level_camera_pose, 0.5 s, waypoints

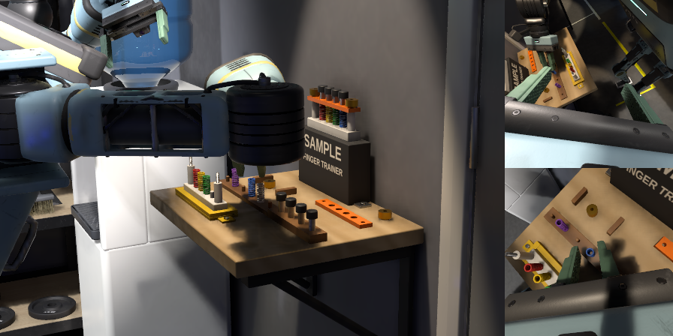R -11 382 1447, 12 79 60, 98 0 -20, 28. L -228 183 1614, 14 61 -78, -91 38 14, 110. Camera 443, -1 25 97, 100 2 0
R497595612512579560598500480028 L443546653514561422409538514110

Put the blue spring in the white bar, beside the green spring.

R497602613512579560598500481028
